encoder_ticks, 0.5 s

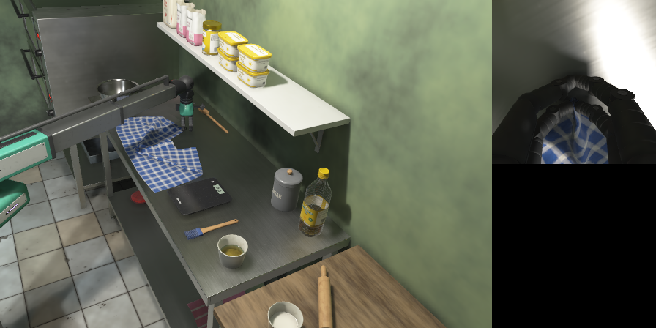R joints -69 287 288 0 -88 137, 427 994 15, 2 3 -100, 38 -92 -2, 0, tips 18 -3 147, 18 7 147, -18 8 145, -18 -8 146. Torso joints 829. Camera 1059 -688 1039, -15 81 -56, 97 24 9
1259,287,288,2045,1047,3607,0,18,-3,147,18,7,147,-18,8,145,-18,-8,146,829

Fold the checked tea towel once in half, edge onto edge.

1249,235,236,2034,1303,3614,0,18,13,138,18,-16,135,-18,-10,136,-18,10,136,829
